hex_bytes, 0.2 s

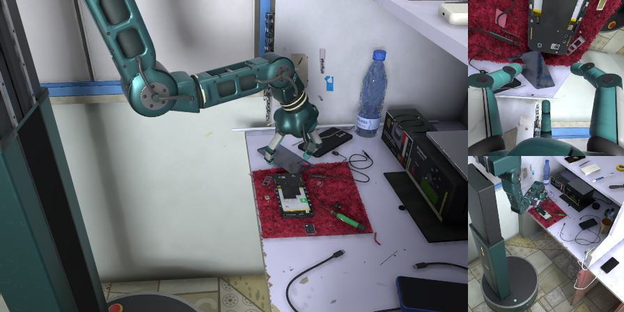R 119 549 891, -12 93 35, -95 -21 23, 91, tips 0 -54 152, 47 27 152, -46 27 152. Camera 628, -1 54 84, 100 2 0

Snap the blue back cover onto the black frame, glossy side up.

6978578B179A8816A961C800800800800800800800800800
